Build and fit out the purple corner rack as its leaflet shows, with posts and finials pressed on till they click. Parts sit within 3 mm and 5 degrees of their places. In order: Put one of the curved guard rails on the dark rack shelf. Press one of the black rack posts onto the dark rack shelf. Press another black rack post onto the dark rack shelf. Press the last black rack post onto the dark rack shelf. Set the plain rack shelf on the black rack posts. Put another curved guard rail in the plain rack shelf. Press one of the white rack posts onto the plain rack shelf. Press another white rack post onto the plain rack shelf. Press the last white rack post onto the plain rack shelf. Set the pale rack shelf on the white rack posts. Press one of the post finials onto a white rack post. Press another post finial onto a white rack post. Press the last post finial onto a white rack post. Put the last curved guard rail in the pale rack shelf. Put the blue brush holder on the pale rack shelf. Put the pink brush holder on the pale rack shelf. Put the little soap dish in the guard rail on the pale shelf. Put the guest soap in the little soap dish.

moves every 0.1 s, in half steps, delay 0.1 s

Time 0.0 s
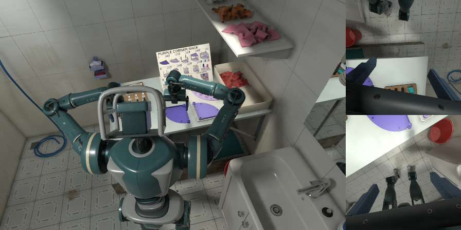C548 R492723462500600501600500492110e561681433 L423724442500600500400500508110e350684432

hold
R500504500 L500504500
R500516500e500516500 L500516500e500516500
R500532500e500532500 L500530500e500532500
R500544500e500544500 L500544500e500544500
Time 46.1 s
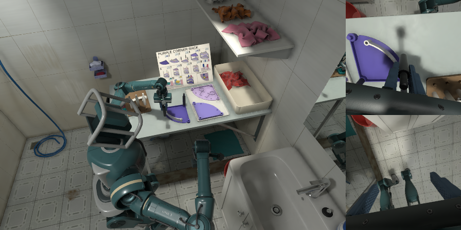C548 R520751380501600500520500402110e513714307 L477769503499600500401499512019e413737526

L618506485500522497500e603478481
L610508494499518498500e595486474
L600508498499516498500
L576508501500514497500
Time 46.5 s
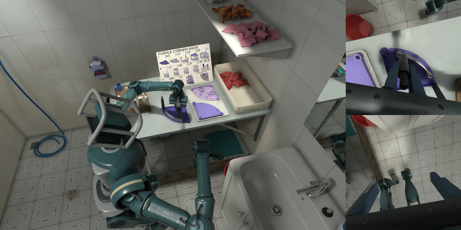C548 R520751380501600500520500402110e513714307 L501771499499600500403499526019e435734521

L553506501500510497500
L528504501
L514502502499502498500
hold
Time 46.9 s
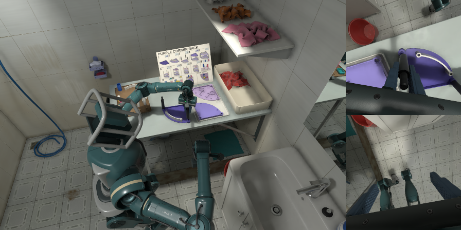C548 R520751380501600500520500402110e513714307 L511772499500600500405500532019e441734518

hold
hold
L501506494501500502500
L501510492503500500500
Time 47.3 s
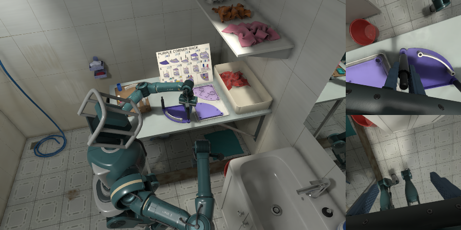C548 R520751380501600500520500402110e513714307 L511772499500600500405500532019e441734518

L502512493
L500510497
L500510500
L500510500
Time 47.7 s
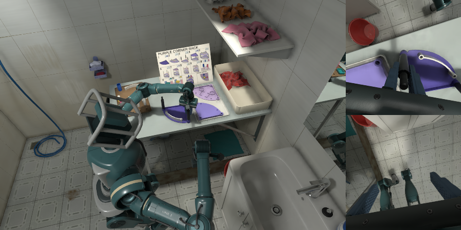C548 R520751380501600500520500402110e513714307 L511774498500600501405500532019e441735518

L500514500
L500520500
L501528502
L501524502
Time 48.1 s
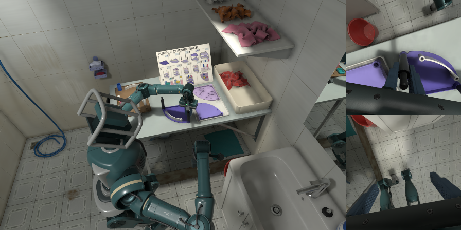C548 R520751380501600500520500402110e513714307 L511778498500600501405499532019e441736518

L501524502
L501528502
L500530503
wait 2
L501518502
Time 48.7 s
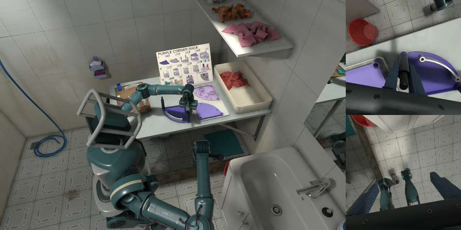C548 R520751380501600500520500402110e513714307 L511778498500600501405500532019e441737517

L501508502
L500498500
L498490501
hold
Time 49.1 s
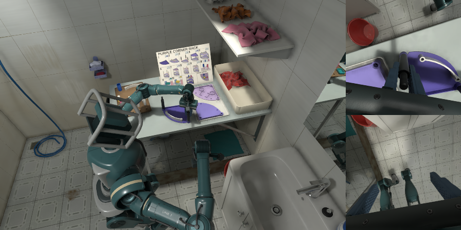C548 R520751380500600500520500402110e513714307 L511777498500600501405500532019e441736518

L500492500501500502500
hold
hold
hold
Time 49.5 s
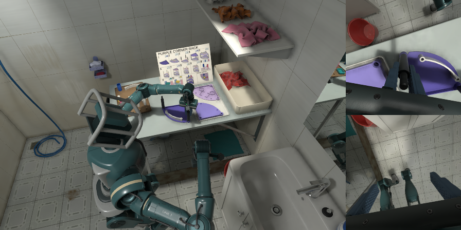C548 R520751380501600500520500402110e513714307 L512776498500600501405499532019e441736517

L500504500
L500510500500500500511
L500510500
hold
hold
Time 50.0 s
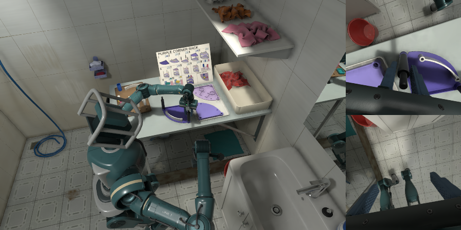C548 R520751380501600500520500402110e513714307 L512778498500600501405500532030e441736518

L500496500
L500472500
L500444500
L502416503500496500500e507446500
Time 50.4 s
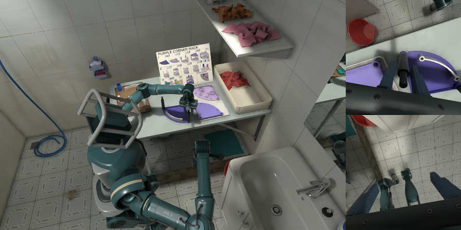C548 R520751380501600500520500402110e513714307 L512774498500600501405499532030e441734517

L510408510500490500500e512424493
L530440527500472500500e522444486
L549492543500456500495e532480479
L553550548498454501500
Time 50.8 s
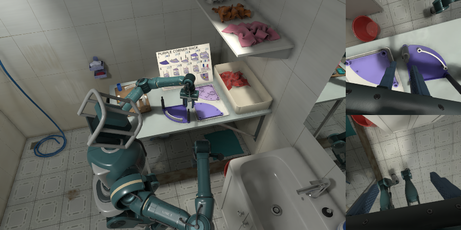C548 R520751380501600500520500402110e513713307 L516759502500600501402499519030e446723515

L546586543499458498500
L538596534500464497500
L533590531502468499500
L528572524500476500500
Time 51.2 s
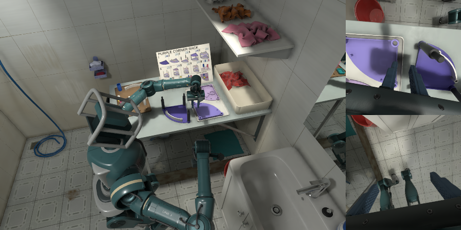C548 R520751380501600500520500402110e513713307 L524773510500600500400500492025e450728512

L520552517500484500500
L510530510502490499500
hold
hold
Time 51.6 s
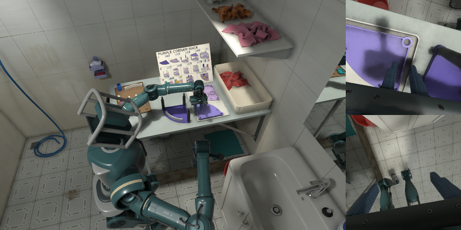C548 R520751380501600500520500402110e513713307 L529785514499600500402499479025e454733509

hold
L502514503
L505528506
L504532505
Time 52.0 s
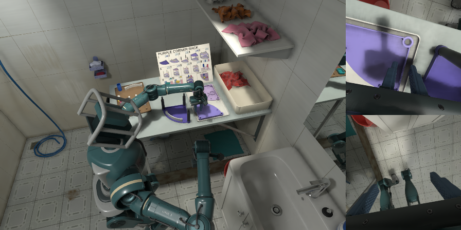C548 R520751380501600500520500402110e513713307 L529787514500600500402500478025e454734508

L501526502
L500516500502500499500
L500506500502500499483
L498502501
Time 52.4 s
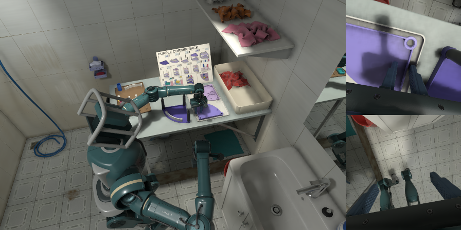C548 R520751380501600500520500402110e513713307 L529792515500600501402500478025e454736508

hold
hold
hold
L500504500
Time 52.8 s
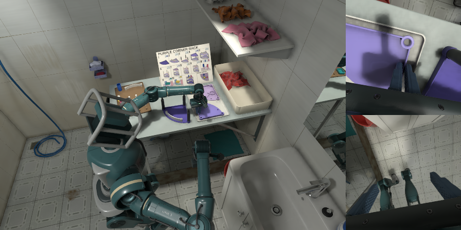C548 R520751380501600500520500402110e513713307 L529792515500600501402500478007e454736508

L500508500
hold
L500504500500500500493
hold
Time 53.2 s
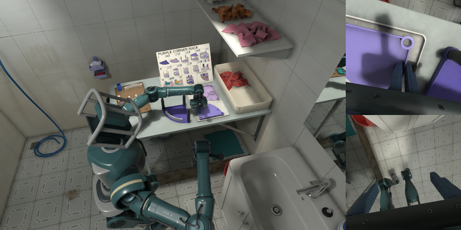C548 R520751380501600500520500402110e513713307 L529793515500600501402500478006e454736508

hold
hold
L500496500
L500476500
L500450500500496500500
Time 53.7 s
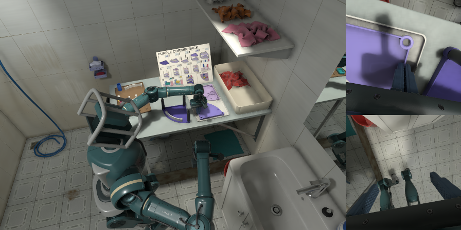C548 R520751380501600500520500402110e513713307 L529793515500600501402500478002e454736508

L496422501500484500500
L491402502500474500500
L488388504500466500500
L487388502498458501500
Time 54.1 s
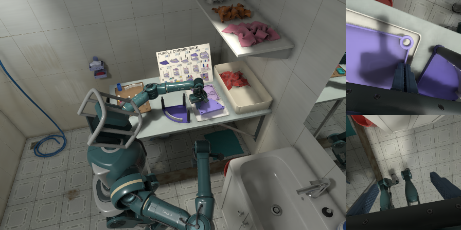C548 R520751380501600500520500402110e513713307 L528775515500600501406500465002e453727509

L485404503498446501500
L481428504500436500500
L476462508500428500500
L476488508498422501500
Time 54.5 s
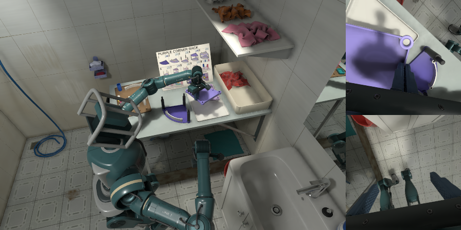C548 R520751380500600500520500402110e513713307 L524757516500600501429500430002e451720511

L476500508498418501500
L476502508500418500500
L475500506500418500500
L475500506498418501500
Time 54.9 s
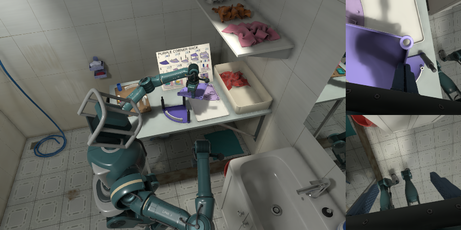C548 R520751380500600500520500402110e513713307 L519756518500600500482500402002e446721514

L476500508498420501500
L476500508498418501500
L476500508500416500500
L476500508501416502500e472494513
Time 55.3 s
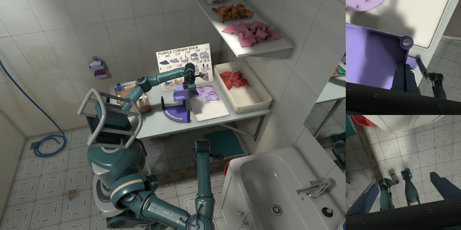C548 R520751380501600500520500402110e513713307 L514756519500600499541499409002e441723517

L474500509501418502500e472488513
L474498509498418501500e469492513
L476502508498418501500
L476506508498418501500
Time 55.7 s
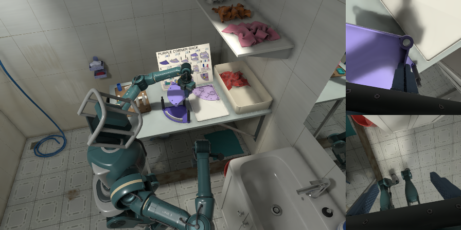C548 R520751380500600500520500402110e513714307 L508756521500600499586500449002e435721520

L478508507501422502500
L479508505501430502500
L484508505498444501500
L488506504498460501500
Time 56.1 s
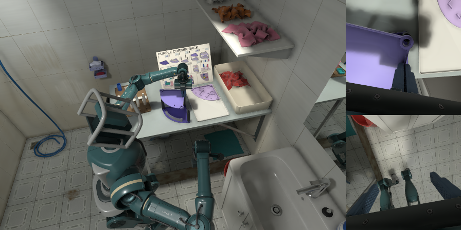C548 R520751380501600500520500402110e513714307 L504758522500600500600500501002e431723522

L494504502500478500500
L497502500501492502500
hold
hold
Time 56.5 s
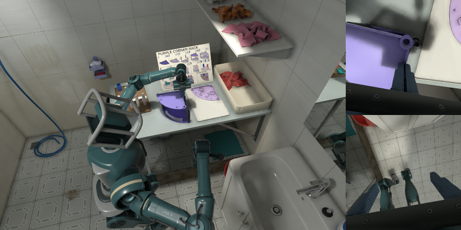C548 R520751380501600500520500402110e513714307 L503759523500600500599500515002e430723522

hold
L516500501
L528500501501498502500
L531504502
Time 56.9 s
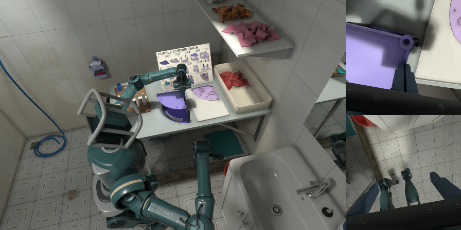C548 R520751380501600500520500402110e513714307 L505759523500600500599500515002e433723521

L526506501
L514508502
L504510502
L500510500
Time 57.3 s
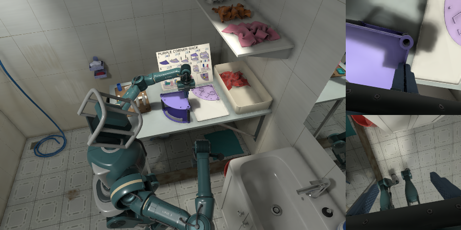C548 R520751380501600500520500402110e513714307 L509760523499600501599501516002e436723520

L500508500
L500510500
L500514500
L500522500
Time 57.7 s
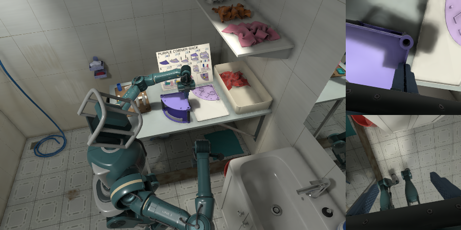C548 R520751380501600500520500402110e513714307 L509762523499600501599501516002e436724520

L500526500
L498522501
L498514501
L500510500
